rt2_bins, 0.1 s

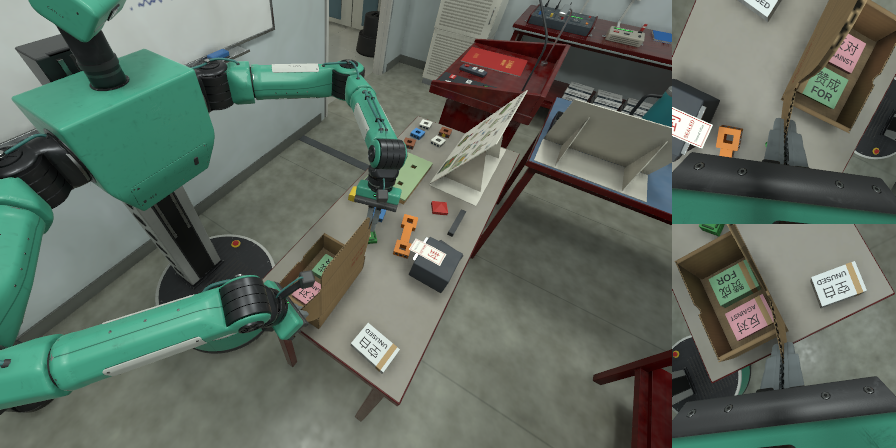R 652 -93 174, 14 43 -89, 95 -30 0, 2. L 656 213 177, 9 -30 -95, -96 -28 0, 2. Base. Camera 847 -276 826, -33 53 -78, 83 56 3

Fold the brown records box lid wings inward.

0 125 129 128 128 128 114 247 126 127 128 128 128 143 247 128 128 128
